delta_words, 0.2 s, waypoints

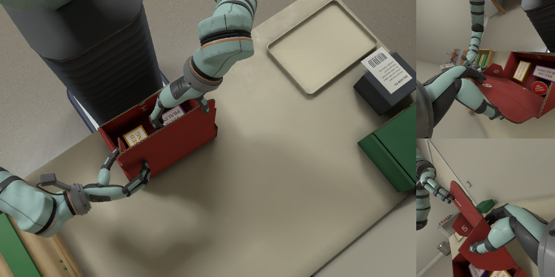R -153 770 182, 44 17 88, 90 0 -44, 51, tips 13 4 105, 18 67 105, 3 68 105. L -43 672 245, 14 97 -21, 96 -7 28, 75, tips 12 5 104, 17 -83 105, 3 -83 105. Base. Camera 966, 1 96 29, 100 -1 0

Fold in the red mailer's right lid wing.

R right 13 near 3 cw 17 close 7t501500500i500494500m500492500 L left 1 down 1 tipaway 0 close 3t504497501i500500500m498500500 B500500500
